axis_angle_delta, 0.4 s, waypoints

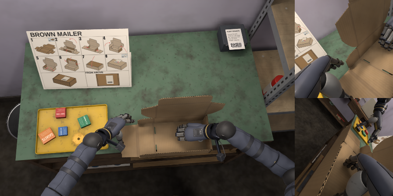R 490 -16 17, 19 1 -98, 5 100 2, 81, tips 14 -2 124, 20 93 125, 4 94 125, -12 95 122, -28 96 107. L 523 260 65, -8 -32 -95, -91 42 -6, 96, tips 15 12 123, 21 -104 125, 4 -106 125, -13 -107 122, -28 -101 104. Base. Camera 213 201 1266, 36 -3 -93, -8 -100 0

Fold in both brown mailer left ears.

right position: 0.1 -0.2 -1.2; rotation: -0.79 0.61 -0.04 0.9; gripper: 8.0; thumb: 0.1 0.2 0.1; index: 0.1 0.1 0.0; middle: 0.0 0.0 0.0; ring: 0.0 0.0 0.0; little: 0.0 0.1 -0.1
left position: 0.3 -4.2 -1.2; rotation: 0.25 0.86 0.44 9.9; thumb: 0.0 0.0 0.0; index: 0.0 -0.2 0.0; middle: 0.1 0.0 0.0; ring: 0.0 0.0 0.0; little: -0.1 -0.3 -0.2
base: 0.0 0.0 0.0
